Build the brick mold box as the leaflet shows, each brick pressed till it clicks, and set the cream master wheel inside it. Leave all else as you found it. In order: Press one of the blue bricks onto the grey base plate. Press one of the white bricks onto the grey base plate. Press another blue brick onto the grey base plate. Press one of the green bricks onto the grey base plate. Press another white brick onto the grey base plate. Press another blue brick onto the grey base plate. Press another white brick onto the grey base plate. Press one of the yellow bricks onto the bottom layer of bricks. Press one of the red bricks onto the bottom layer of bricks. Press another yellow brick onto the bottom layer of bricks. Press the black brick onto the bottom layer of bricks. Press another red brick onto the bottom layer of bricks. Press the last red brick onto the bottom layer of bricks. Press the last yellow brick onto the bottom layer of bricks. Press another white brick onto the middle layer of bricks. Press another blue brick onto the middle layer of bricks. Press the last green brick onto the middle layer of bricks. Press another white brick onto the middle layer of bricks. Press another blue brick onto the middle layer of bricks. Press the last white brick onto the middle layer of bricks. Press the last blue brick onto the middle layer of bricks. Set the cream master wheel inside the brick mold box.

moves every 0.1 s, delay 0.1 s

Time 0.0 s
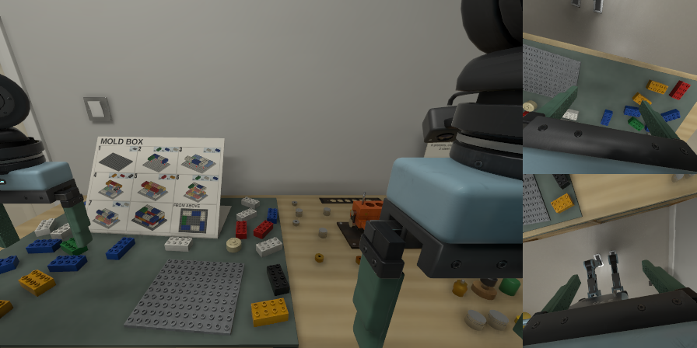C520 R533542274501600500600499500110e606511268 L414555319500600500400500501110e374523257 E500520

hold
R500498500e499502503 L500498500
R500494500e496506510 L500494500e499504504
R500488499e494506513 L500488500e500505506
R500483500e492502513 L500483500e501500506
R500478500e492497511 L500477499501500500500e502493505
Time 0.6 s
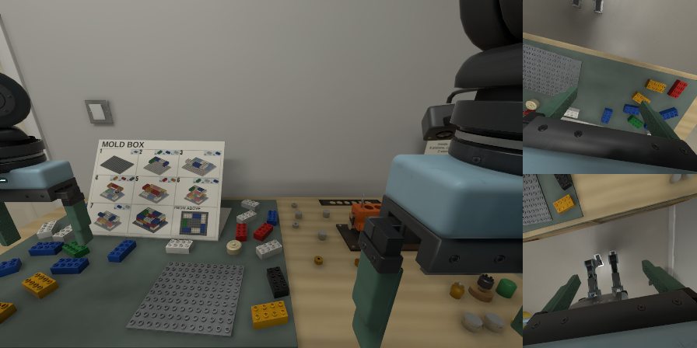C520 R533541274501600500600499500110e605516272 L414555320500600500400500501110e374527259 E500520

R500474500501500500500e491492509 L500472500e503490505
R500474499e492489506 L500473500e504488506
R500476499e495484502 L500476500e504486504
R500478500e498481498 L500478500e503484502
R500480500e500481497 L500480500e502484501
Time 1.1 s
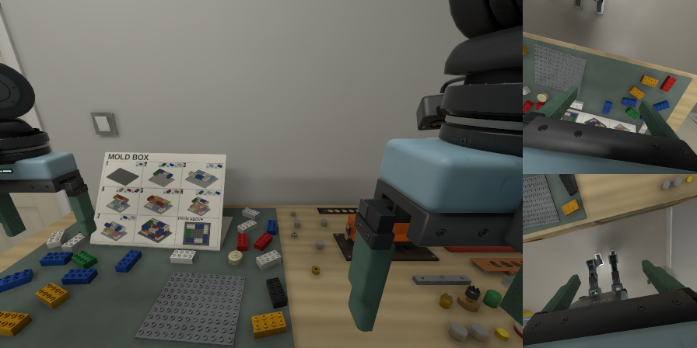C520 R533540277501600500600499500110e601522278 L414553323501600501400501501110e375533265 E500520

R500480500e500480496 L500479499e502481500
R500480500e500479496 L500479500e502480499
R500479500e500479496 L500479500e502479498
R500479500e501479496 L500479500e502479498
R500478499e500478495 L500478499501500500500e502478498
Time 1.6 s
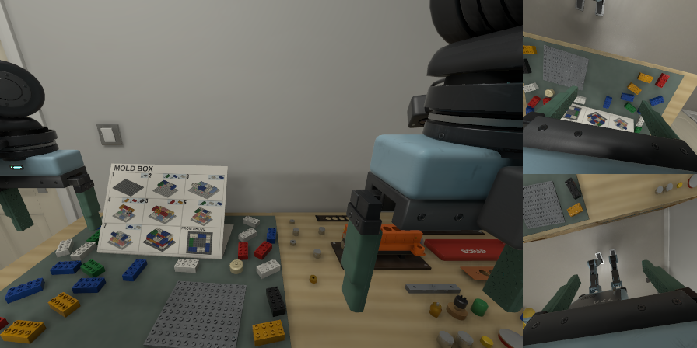C520 R533540281501600501600499500110e601523280 L414553326501600501400501501110e377535268 E500520

R500479499501500500500e500479495 L500479500e502479498
R500481499e500480495 L500480500e503480498
R500481500e500481495 L500480500e503480498
R500481501e500482495 L500482500e503481498
R500483500e500482495 L500484500e503482498
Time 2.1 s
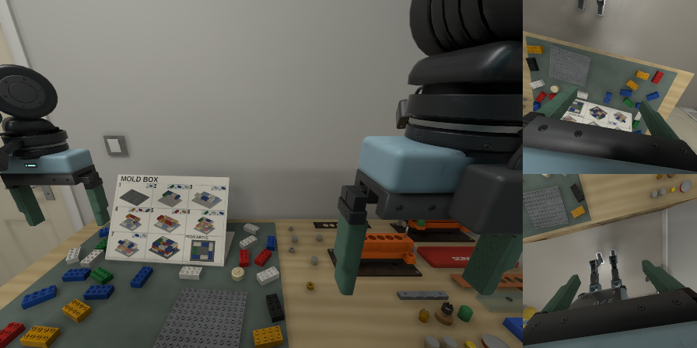C520 R533541285501600501600499500110e601524282 L414553331501600502400501501110e378535272 E500520

R500482500e501480493 L500482500e504481497
R500482500e501479491 L500482500e505479496
R500487501499500500500e502482490 L500488500499500500500e506481496
R500494502e501490494 L500496502e505488498
R500500503499500500500e501498498 L500502502499500500500
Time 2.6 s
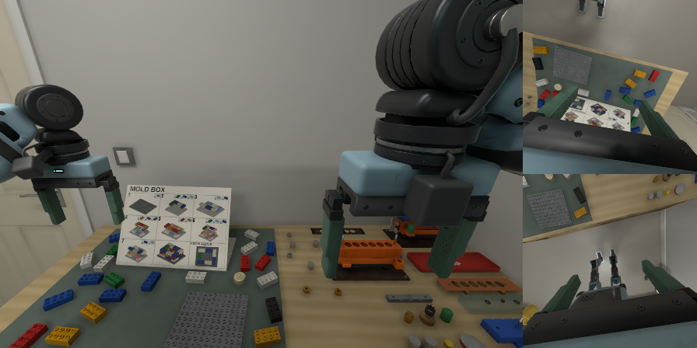C520 R533546294501600501600499500110e601527287 L414559340501600501400501501110e380538279 E500520

L500506501
R500498501500500500500
hold
hold
B501500499
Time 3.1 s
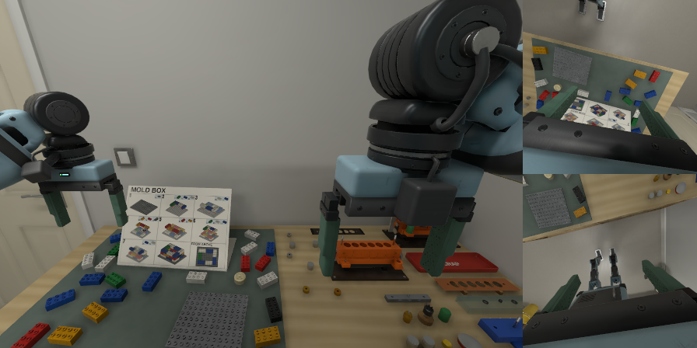C520 R534548296501600499600499500110e601528288 L414561341501600500400501501110e381539280 E500520

B507504492
R500499500 L500499501 B519511480
B533519466
L497502506499500500500 B544525456
B550528450
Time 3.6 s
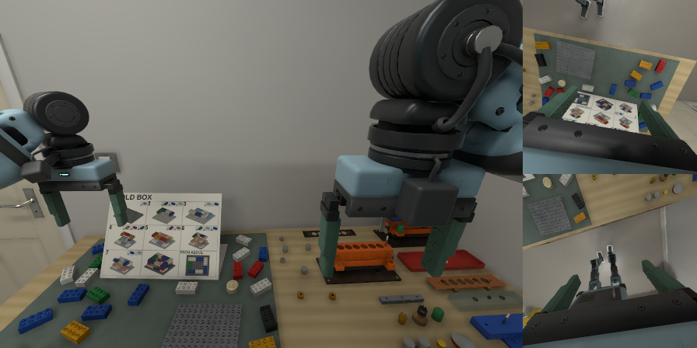C519 R533547296500600500600500500110e601528288 L414561342501600501400501501110e381539277 E500520

B551528448
B547525451
L502498498 B538521460
B527515471
B514507485
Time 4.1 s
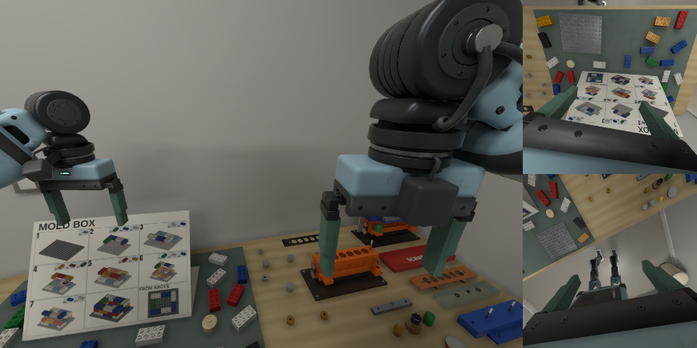C520 R534548296501600499600499500110e602528286 L414561341500600500400500501110e382539276 E500520

hold
hold
hold
hold
hold
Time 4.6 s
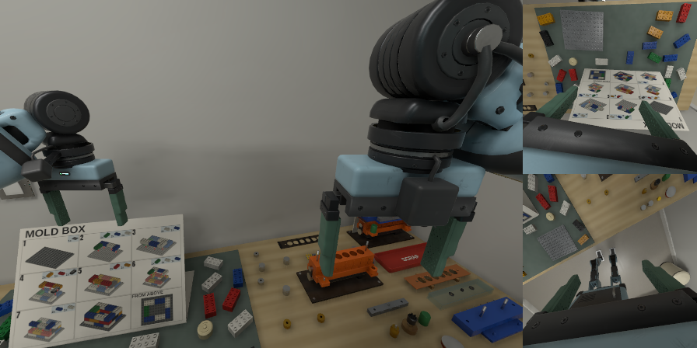C520 R533547296501600500600499500110e601528289 L414560342500600500400500501110e381539281 E500520

hold
hold
hold
hold
hold
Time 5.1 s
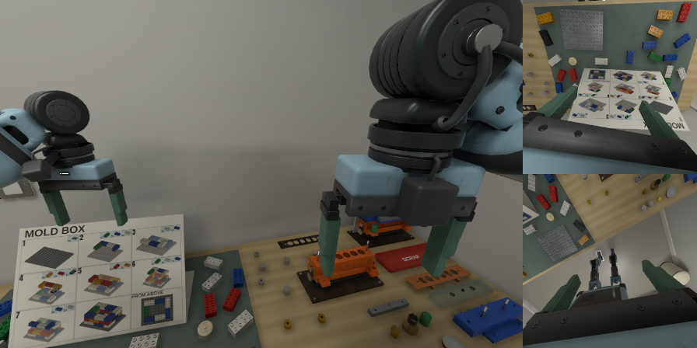C520 R534547296501600500600499500110e601528288 L414561342500600500400500501110e381539280 E500520

E512509
E539530
E572555
E599575
E607580
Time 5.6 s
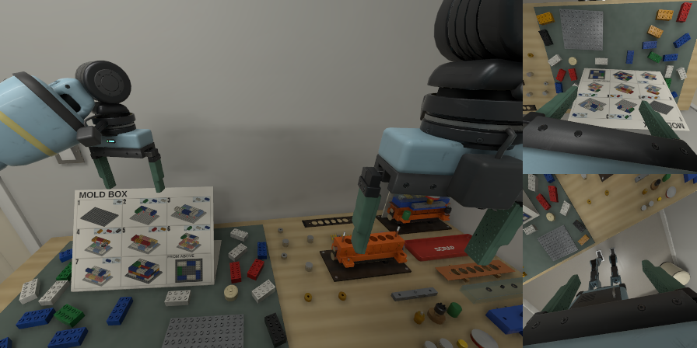C528 R546544289501600499598499482110e611524269 L437557356500600500402500519110e393536301 E510528

E593570
E562547
hold
hold
hold
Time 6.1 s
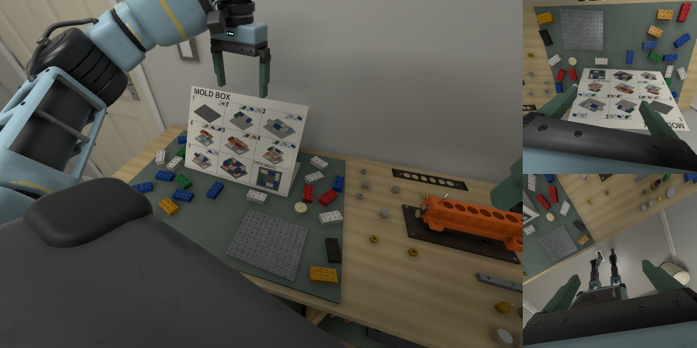C544 R566538270500600499584499446110e619518226 L490551372500600500416500555110e429529338 E533545

hold
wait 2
R511506495e507499485
R524513489e514497467
R534518484e517496453
R538520481e516499449
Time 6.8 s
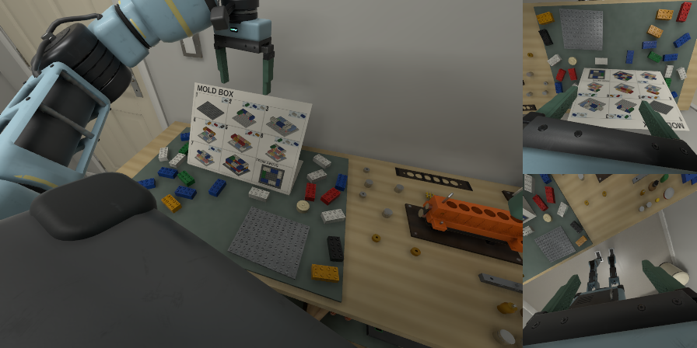C545 R571540267500600499584499445110e622517218 L491551372501600500417501555110e430529339 E533545

R540520481501500500500e513500447
R540523482e511507453
R540521482e509514458
R540522481e508520463
R540521481
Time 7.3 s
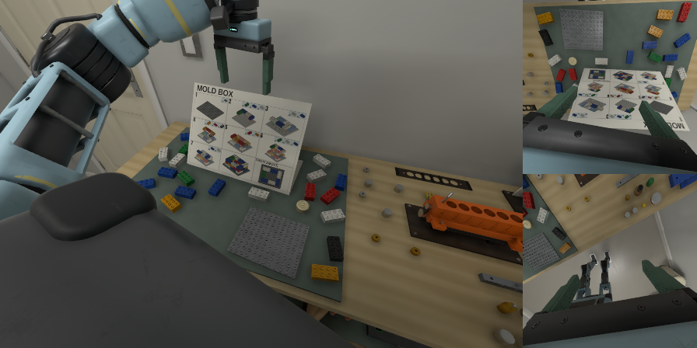C545 R590550258500600500584500445110e628520193 L491551372501600500417500555110e430529339 E533545

R539521482
R532517486
R523512490
R512506494
R504502498
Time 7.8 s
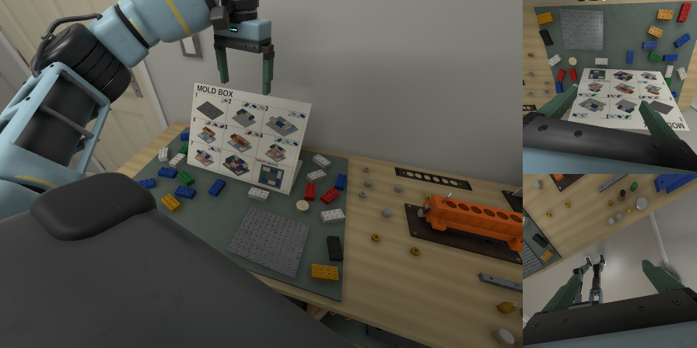C545 R610561249500600500584500446110e630530178 L491551372500600500417500555110e430529339 E533545

hold
hold
L488511502500506500495e485501497
L476523504500512500488e471501494
L466532506500516500500e463503491
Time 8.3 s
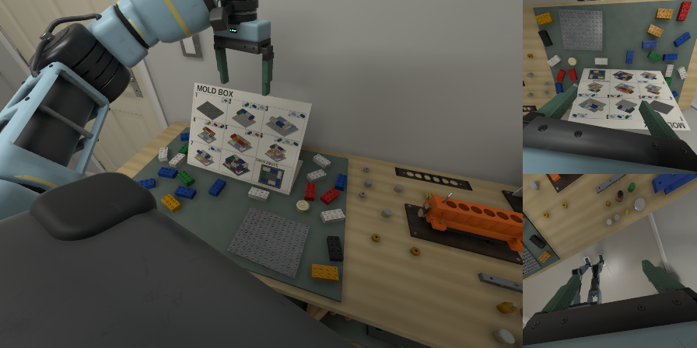C545 R611562248500600500584500445110e630530177 L490553373500600500419500558108e428529339 E533545

L462536507500518500493e464510491
L461536507500519500500e465515490
L461538507499519500493e467518489
L462537507500519500500
L462536507500519500493
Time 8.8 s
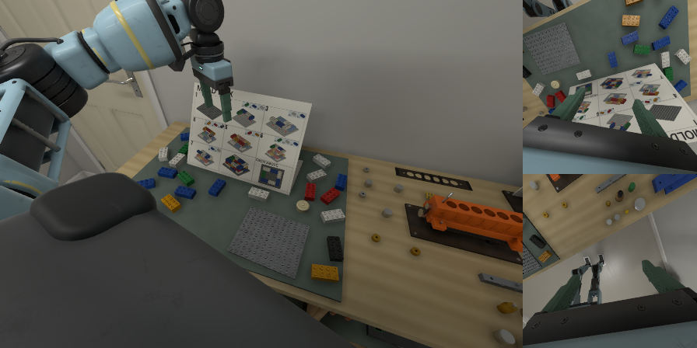C545 R611562248500600499584500445110e630530177 L470571376500600500442500581084e409535333 E533545

L461537507500519500500
L461537507500519500493
L461537507500519500500
L462536507500519500493
L462536507500519500500
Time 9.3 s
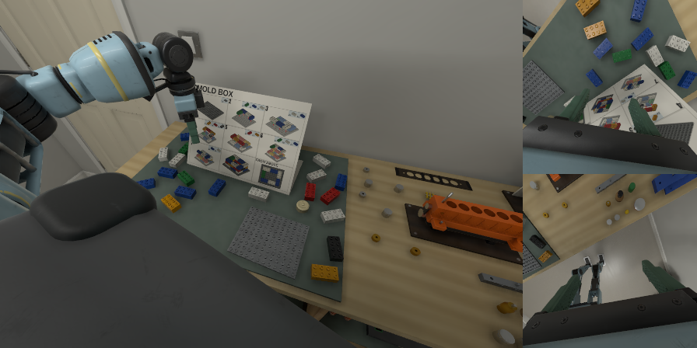C545 R611562248500600500584500445110e630530177 L449591380500600500474500596070e395543326 E533545

L462537507500519500493
L462537507500519500500
L461537507501519500493
L462536508501519500500
L463535507500519500496
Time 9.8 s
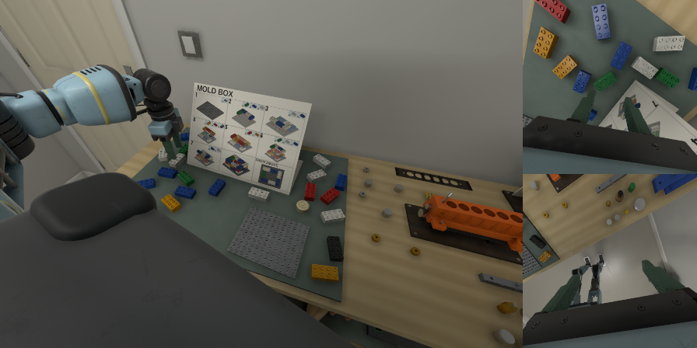C545 R611562248500600500584500445110e630530177 L431609384500600500505500600050e387547320 E533545

L469530506500516500500
L476523505501512500500
L487512502501507500500
L495504500
hold
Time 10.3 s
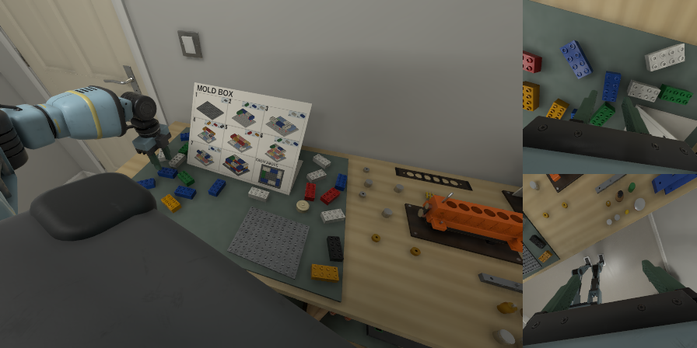C545 R611562248500600500584500445110e630530177 L414625387500600500533500594045e385549318 E533545

hold
L500511502499495501500
L499522503499491501500
L500525502500493500500e508504508
L500521501e506502506
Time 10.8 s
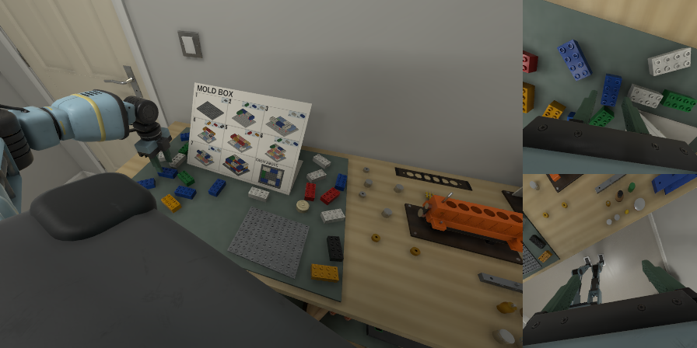C545 R611562248500600500584500445110e630530177 L414629388499600499527501596045e387551320 E533545

L500515500
L500510500
L500505500
hold
hold
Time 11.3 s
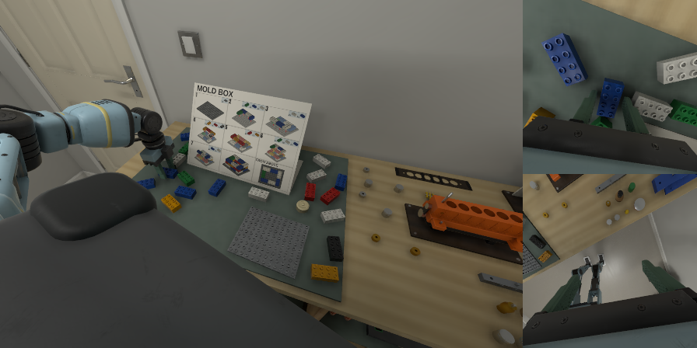C545 R611562248500600500584500445110e630530177 L414637388500600500525500597045e389552321 E533545

L500499500500500500460
L500499500500500500460
L500500500500500500460
L500500500500500500469
hold
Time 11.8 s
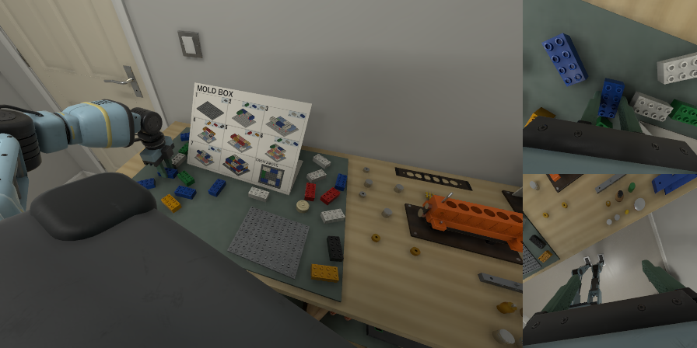C545 R611562248500600500584500445110e630530177 L414637388500600500525500597030e389552321 E533545

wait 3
L500484500
L503470498500498500500
L513469489500493500500
L523479479500488500500
L530489473500484500500
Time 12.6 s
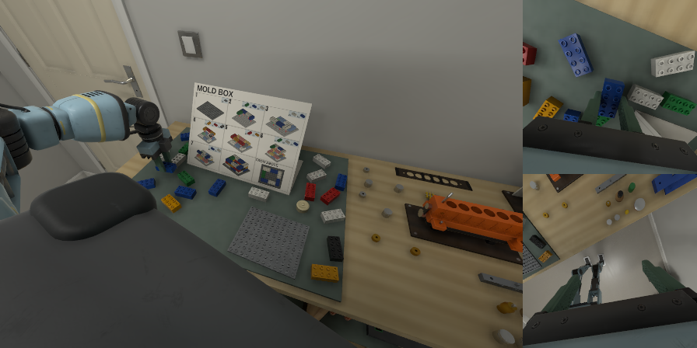C545 R611562248500600500584500445110e630530177 L415629387500600500523500597030e386550319 E533545

L533496470499481500500
L535500469499481500500
L535500469499481500500
L535500469500481500500
L535501469500481500500
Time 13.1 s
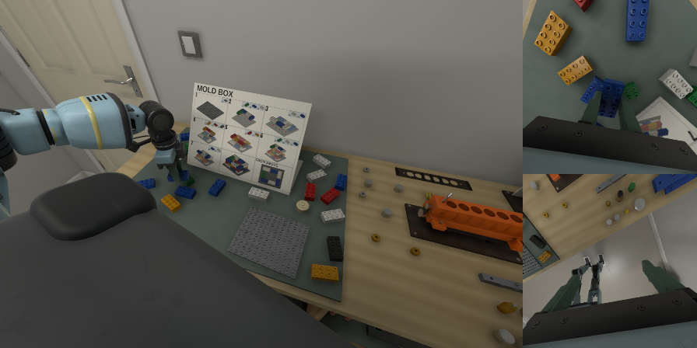C545 R611562248500600499584500445110e630530177 L433625370499600500488500599030e383549316 E533545

L534501470500481500500
L534500470499480500500
L535500470499480499500e510499510
L535500470500481500500
L534499470500481500500
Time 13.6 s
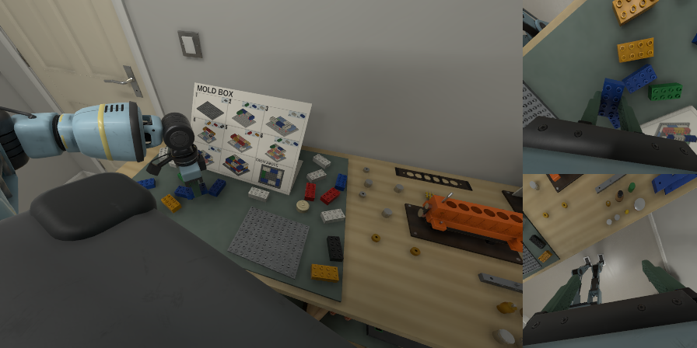C545 R611562248500600500584500445110e630530177 L452625354500600499454500589030e386549319 E533545

L534500469500481500500
L534500470500481500500
L535500469500481500500
L535501469500480499500
L534500470500480499500
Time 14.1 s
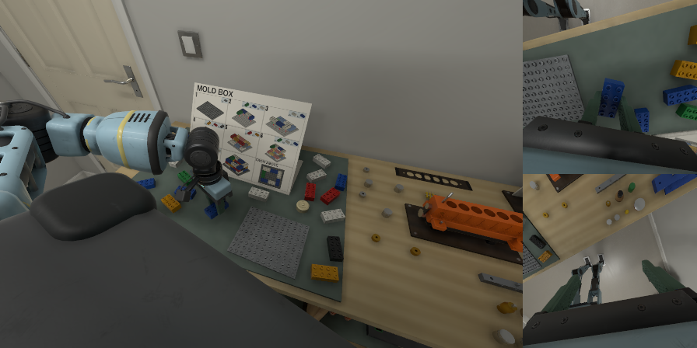C545 R611562248500600500584500445110e630530177 L470624337499600500427500568030e396551327 E533545

L534500470500481500500e533505518
L533501471500482500500e536505517
L525506478500486500500
L516510486500491500500
L507508494500495500500
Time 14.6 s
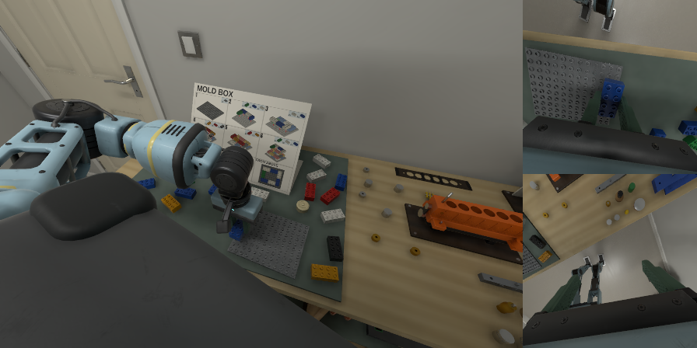C545 R611562248500600500584500445110e630530177 L487626322500600500409500541030e413555335 E533545

L502503498
hold
L500500500
L500501501
L500505501499501499500
L500509502499503499500
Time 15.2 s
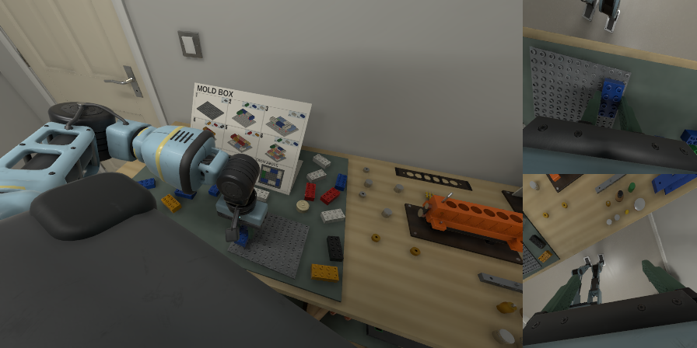C545 R611562248500600500584500445110e630530177 L489628320500600500407500537030e415557336 E533545

L500513502
L500513500
L500508499
L500503500
hold
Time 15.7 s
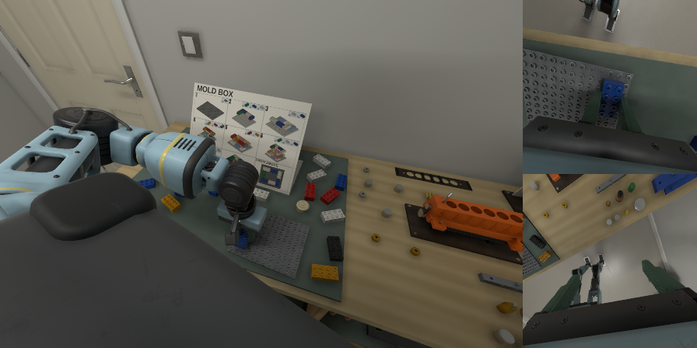C545 R611562248500600500584500445110e630530177 L489633321500600499408501539030e415559336 E533545

hold
L500501500
L500504500499499501500
L500507500
L500509500
L500513500
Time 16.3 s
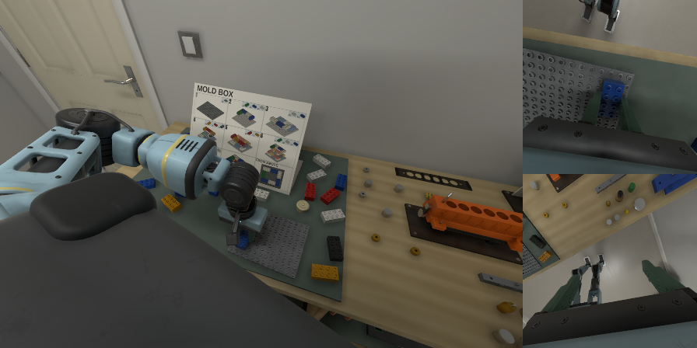C545 R611562248500600500584500445110e630530177 L489635321500600498408500539030e416560336 E533545

L500517500
L500516500
hold
hold
hold
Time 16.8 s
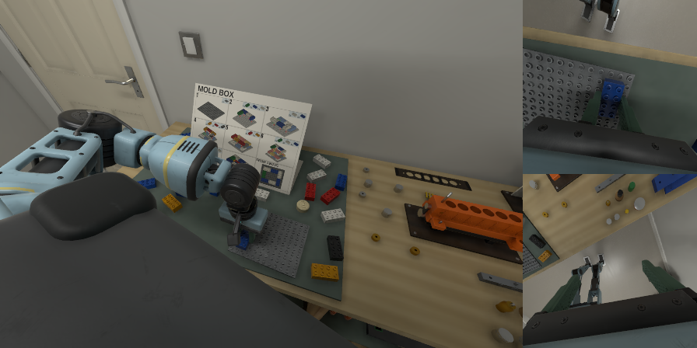C545 R611562248500600500584500445110e630531178 L490636322500600499408500539030e416561337 E533545

L500508500
L500502500499500500511
L500500500
hold
hold
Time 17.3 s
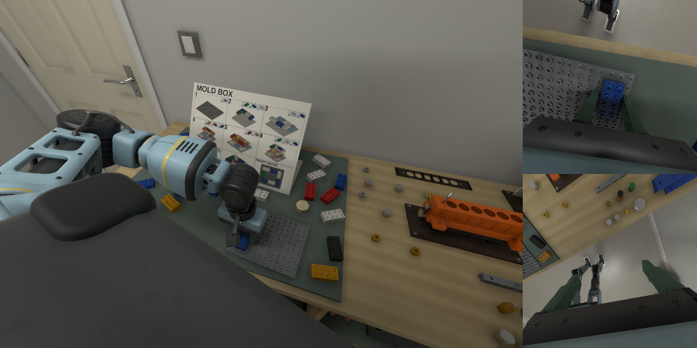C545 R611562248500600499584500445110e630530177 L489635320500600498408500539041e416561335 E533545

hold
hold
hold
L500486500e499491501
L501473502500502500500e497485502
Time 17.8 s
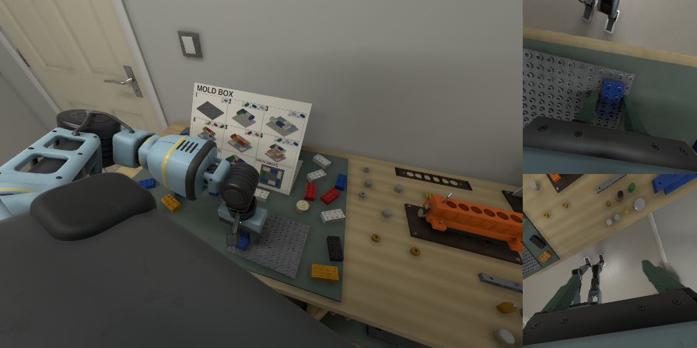C545 R611562248500600500584500445110e630530177 L489635321500600498408501539041e416560336 E533545

L503473511501512499500e498486501
L505483519500522500500e501489502
L507491526500529500500
L507498529500532500500
L507500530500533500500
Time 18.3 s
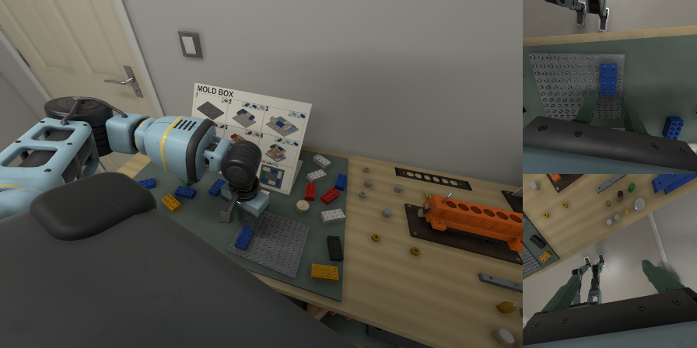C545 R611562248500600500584500445110e630530177 L491625328500600499422501563041e416554337 E533545

L507500530500534500503
L508500530500534500500
L508501530500534499500e510496504
L508500530500534499500e510495504
L507500530501534500500e511497503
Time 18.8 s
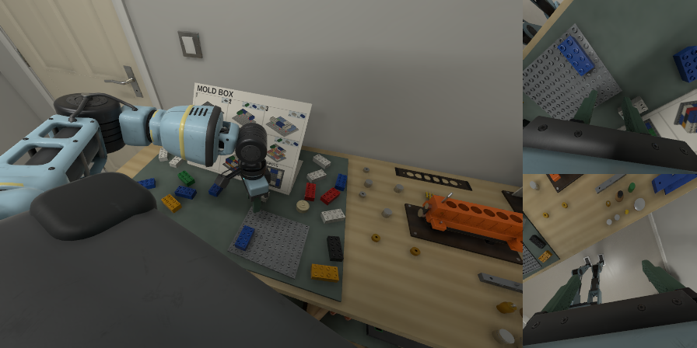C545 R611562248500600500584500445110e630530177 L495625344500600498473501596044e420553338 E533545

L507500530501534500500e512498503
L507500529500533500500
L506501524500528500500
L505499519501521499500
L502500510501512499500
